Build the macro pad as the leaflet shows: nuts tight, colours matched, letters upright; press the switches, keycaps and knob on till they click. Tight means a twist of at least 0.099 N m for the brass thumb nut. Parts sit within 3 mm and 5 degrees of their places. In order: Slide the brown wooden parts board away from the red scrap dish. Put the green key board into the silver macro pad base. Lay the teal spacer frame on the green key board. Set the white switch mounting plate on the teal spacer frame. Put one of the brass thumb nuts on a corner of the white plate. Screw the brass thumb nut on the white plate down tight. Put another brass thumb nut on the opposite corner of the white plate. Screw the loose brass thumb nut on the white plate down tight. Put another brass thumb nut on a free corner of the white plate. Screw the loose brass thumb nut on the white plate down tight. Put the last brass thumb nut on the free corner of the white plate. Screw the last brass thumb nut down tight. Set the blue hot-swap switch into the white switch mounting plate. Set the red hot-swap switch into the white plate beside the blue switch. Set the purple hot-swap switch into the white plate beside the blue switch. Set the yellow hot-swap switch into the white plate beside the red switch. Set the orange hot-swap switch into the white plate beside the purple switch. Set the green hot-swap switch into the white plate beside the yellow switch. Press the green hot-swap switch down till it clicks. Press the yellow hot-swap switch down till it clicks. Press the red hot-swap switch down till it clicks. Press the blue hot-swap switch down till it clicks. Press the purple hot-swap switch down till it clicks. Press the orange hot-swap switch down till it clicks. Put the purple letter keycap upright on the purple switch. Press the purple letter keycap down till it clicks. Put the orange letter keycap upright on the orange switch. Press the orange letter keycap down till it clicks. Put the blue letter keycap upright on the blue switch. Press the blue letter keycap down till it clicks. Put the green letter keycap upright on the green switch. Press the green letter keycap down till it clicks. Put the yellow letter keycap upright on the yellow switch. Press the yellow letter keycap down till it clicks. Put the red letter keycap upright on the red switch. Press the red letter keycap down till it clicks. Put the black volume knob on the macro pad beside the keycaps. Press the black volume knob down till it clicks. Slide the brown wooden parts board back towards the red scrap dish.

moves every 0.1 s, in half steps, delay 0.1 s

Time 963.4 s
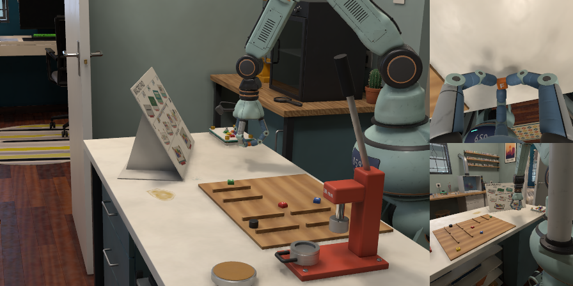C515 R528630736500600499549501587018t500483632i515509632m486508632e573494724

R489498628503498499500
R489498628503498499500
R487500627
R488500626502498501500
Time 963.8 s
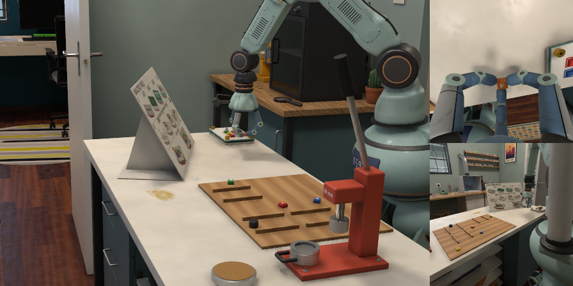C515 R526630764500600499547500588018t500483632i515509632m486508632e572498738

R489498624502496501500
R488498626
R489500617
R489500605
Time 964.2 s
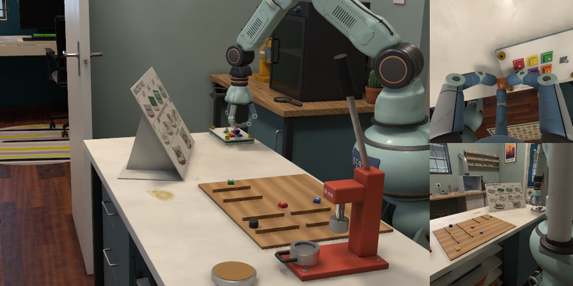C515 R524629791500600499545501589018t500483632i515509632m486508632e572505753

R491508587500498500500i497497498m502497499
R494518568
R496524540
R499526516
